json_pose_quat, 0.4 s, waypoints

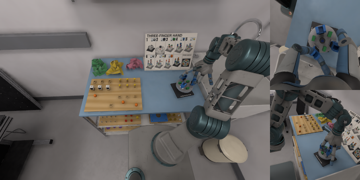R 472 -280 136, -9 5 -100, 94 -32 -10, 21, tips 0 -20 156, 97 0 156, 0 20 156, -108 0 151. Base. Head -2 57. Camera 10 161 730, 55 -2 -83, -3 -100 0
{"arm": {"position": [0.472, -0.280, 0.136], "rotation": [0.045, -0.813, -0.580, 0.020], "gripper": 0.021, "thumb": [0.000, -0.020, 0.156], "index": [0.097, 0.000, 0.156], "middle": [0.000, 0.020, 0.156], "ring": [-0.108, 0.000, 0.151]}, "base": [0.000, 0.000, 0.000], "head": [-0.033, 0.987]}

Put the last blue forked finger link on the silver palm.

{"arm": {"position": [0.469, -0.279, 0.126], "rotation": [0.026, -0.814, -0.581, 0.006], "gripper": 0.006, "thumb": [0.000, 0.000, 0.145], "index": [0.098, 0.000, 0.156], "middle": [0.000, -0.013, 0.134], "ring": [-0.108, 0.000, 0.150]}, "head": [-0.036, 0.985]}
